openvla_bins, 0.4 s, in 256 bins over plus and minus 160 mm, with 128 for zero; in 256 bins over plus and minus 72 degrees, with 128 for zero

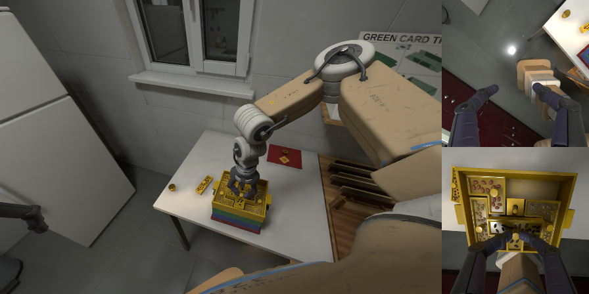R 75 171 566, 0 73 69, 96 20 -21, 8, tips 0 -12 145, 0 13 146. L -380 165 283, 0 73 68, 90 -30 32, 59, tips 0 38 146, 0 -38 146. Base. Head -26 43. Camera 1480, 0 -73 -68

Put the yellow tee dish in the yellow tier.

128 131 131 128 128 128 0 128 128 128 128 128 128 128 128 128 128 128 128 121 128 128 128 128 128 128 128 128 128 128 128
